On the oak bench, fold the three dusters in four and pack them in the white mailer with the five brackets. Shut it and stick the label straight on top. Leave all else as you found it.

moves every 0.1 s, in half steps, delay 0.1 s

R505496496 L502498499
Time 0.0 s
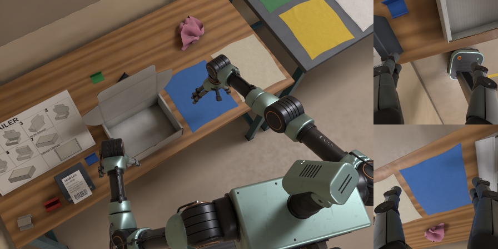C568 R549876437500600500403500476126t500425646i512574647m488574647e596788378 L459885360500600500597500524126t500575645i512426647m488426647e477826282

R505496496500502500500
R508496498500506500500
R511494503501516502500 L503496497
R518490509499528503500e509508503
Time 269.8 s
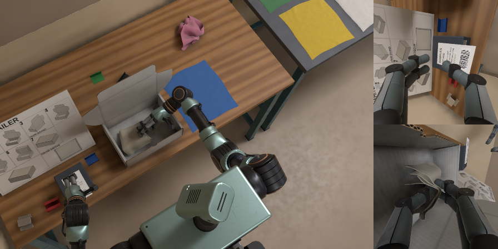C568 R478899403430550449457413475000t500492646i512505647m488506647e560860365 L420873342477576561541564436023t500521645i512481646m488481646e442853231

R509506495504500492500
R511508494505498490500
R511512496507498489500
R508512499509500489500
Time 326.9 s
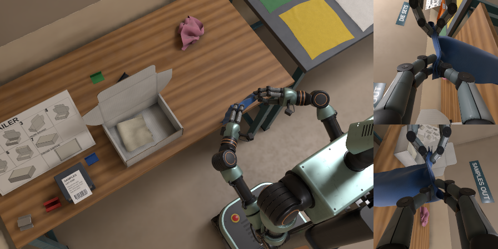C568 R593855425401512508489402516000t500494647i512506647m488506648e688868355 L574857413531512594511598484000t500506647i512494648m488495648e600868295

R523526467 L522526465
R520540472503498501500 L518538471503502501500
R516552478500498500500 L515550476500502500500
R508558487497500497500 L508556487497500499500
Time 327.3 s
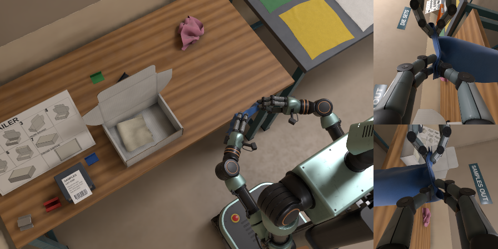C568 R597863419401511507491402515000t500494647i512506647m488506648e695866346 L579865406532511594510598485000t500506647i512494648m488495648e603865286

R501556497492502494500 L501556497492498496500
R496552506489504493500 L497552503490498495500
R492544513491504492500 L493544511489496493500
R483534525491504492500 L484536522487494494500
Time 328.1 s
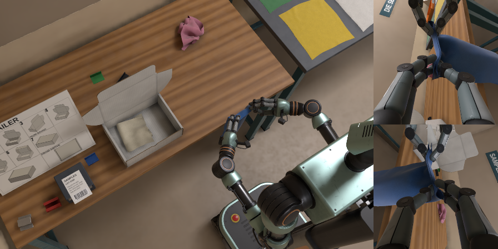C568 R592879427403521511482405527000t500494647i512506647m488506648e690867351 L573881414528521594518595473000t500506647i512494648m488495648e602867292

R470514544494506494500 L472516543491494497500
R470514544496506493500 L471514541491494497500
R472512543496506493500 L472512543492494496500
R472512543494506494500 L472512543493496498500
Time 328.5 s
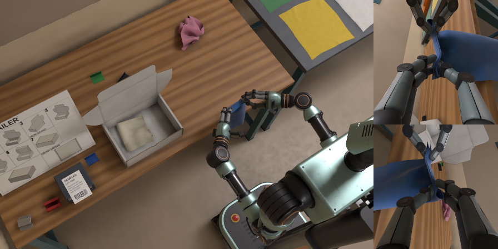C568 R585883437405527514479408533000t500494647i512506647m488506648e683869360 L567885424525527593522592467000t500506647i512494648m488495648e597869302

R472514543494506494500 L472512543491496499500
R470516544494504494500 L470514544491496499500
R472516543496504493500t500524486 L471516541492496496500
R473516545494502494500 L471518541492496496500
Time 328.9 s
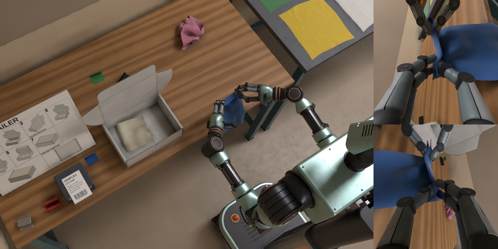C568 R578887448407532516476411538000t500494647i512506647m488506648e675870371 L560889435523532592525589462000t500506647i512494648m488495648e589870314

R474518542494502494500 L473516540492498496500
R474518542494502494500 L471518541493498498500
R473520540494502494500 L471520541493498498500
R471520541494502496500 L473520538492498496500
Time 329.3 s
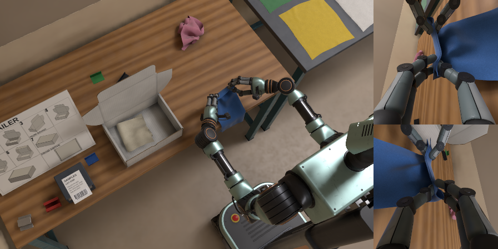C568 R573891456408536515473413542000t500494646i512506647m488506648e671869379 L555893443522536591527587459000t500506647i512494648m488495648e584869321

R473520540496502495500 L473518538492498496500
R476518537496502495500 L476518535493498498500
R481516532494502496500 L478516530493498498500
R486510521497502497500 L485510520
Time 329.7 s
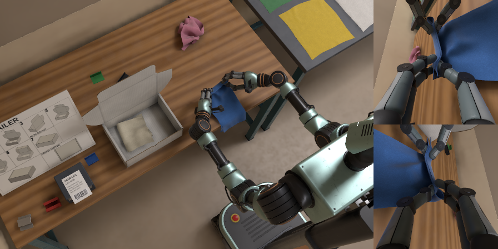C568 R567896464409540515470416545000t500494646i512506647m488506648e665866389 L549898451523540589530584455000t500506647i512494648m488495648e578867330

R491504511 L491504511497498499500
R497500503499502498500 L497502503
hold
hold
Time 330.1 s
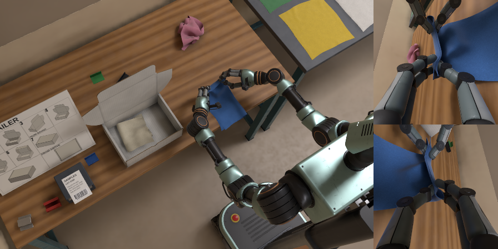C568 R565897467410541515470417547000t500494646i512506647m488506648e663864393 L547899454522541588531583454000t500506647i512494648m488495648e575865334

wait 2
R505498496 L503496495
R508496491 L508496491501500502500
R513494483503498501500 L511496484
R517492475503498503500 L516494478503502503500
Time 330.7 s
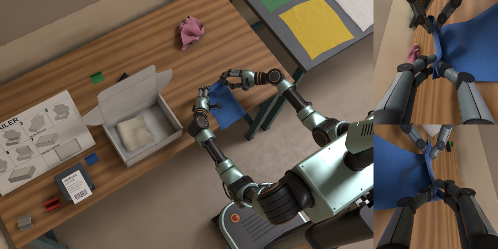C568 R566897466410541515470417547000t500494646i512506647m488506648e664865391 L548899453522541588531583454000t500506647i512494648m488495648e577866332

R522496470503500503500 L518496473503502503500
R521496468505500503500 L520496470503500503500
R522500465 L521500468503500503500
R522502465503500501500 L521502468505500503500
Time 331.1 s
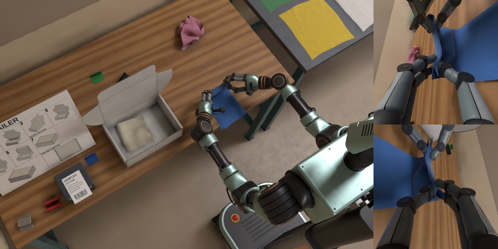C568 R570896461409540516471415544000t500494646i512506647m488506648e667867386 L551898448521540589529584455000t500506647i512494648m488495648e580868328

R524506465503500501500 L521506468
R525508467503500503500 L521508468503500501500
R523512467 L522510470503500501500
R523512467503500503500 L520510470503500501500
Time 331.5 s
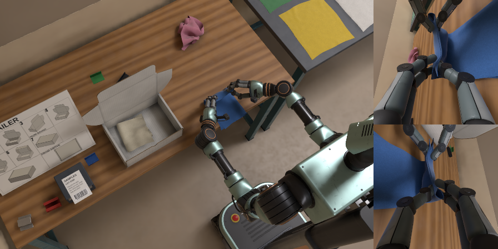C568 R574898454409538516472414543000t500494646i512506647m488506648e671869378 L555900442521538590528586457000t500506647i512494648m488495648e585869321

R521512468 L520510470503500501500
R523512467503500501500 L520510470503500503500
R523514467503500501500 L520512470
R521514468503500503500 L520512472503502501500
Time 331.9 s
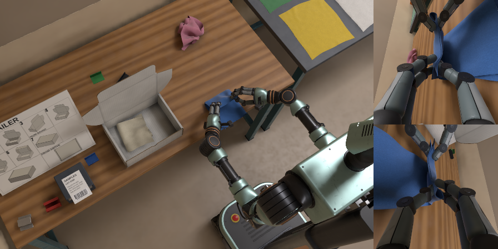C568 R579901447409537517473413541000t500494646i512506647m488506648e675870371 L559902436520537591527587459000t500506647i512494648m488495648e589870315

R518514471 L518512473503502501500
R515512476503500501500 L515512476503500501500
R511510484 L510508484
R509506489 L507504489
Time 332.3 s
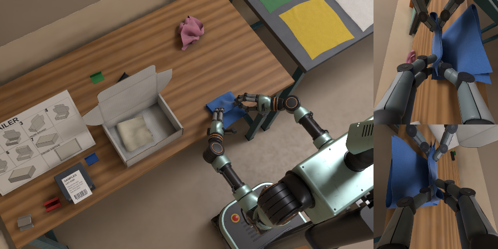C568 R582904441408535518474412540000t500494646i512506647m488506648e679870365 L563905430520536591525588460000t500506647i512494648m488495648e593870311

R504502494 L503500495503500501500
hold
L502498499500500500500
hold
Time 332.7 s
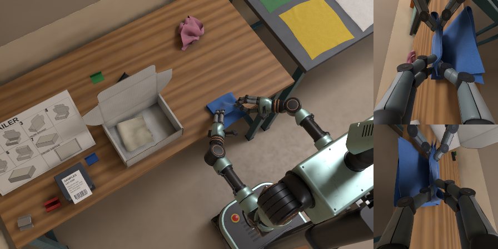C568 R583905440408535518474412539000t500494646i512506647m488506648e679870364 L564906429520535592525588461000t500506647i512494648m488495648e593870309

hold
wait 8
R503500497501500502500 L501500496
R506502494 L504502492
R509506489503500501500 L508504487503500501500
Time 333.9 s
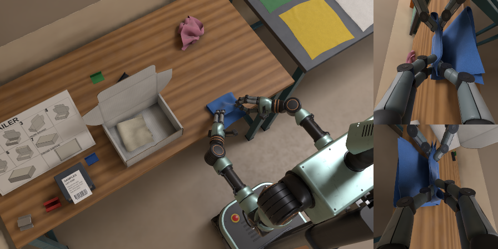C568 R583905440408535518474412539000t500494646i512506647m488506648e680870364 L564906429520535591525588461000t500506647i512494648m488495648e594870309

R512510486503500503500 L511506482
R515514480503500503500 L514510479505500503500
R515514480505500503500 L514512479505500503500
R513514481506500504500 L514514479505500503500
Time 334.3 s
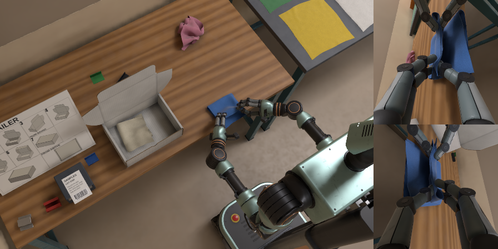C568 R586908437407533519476410537000t500494646i512506647m488506648e682869361 L566908425519533592524590463000t500506647i512494648m488495648e596870305

R511512484506500504500 L511510482506500504500
R509508489 L508508487
R508504491503500501500 L505504490503500501500
R504502494 L503500495
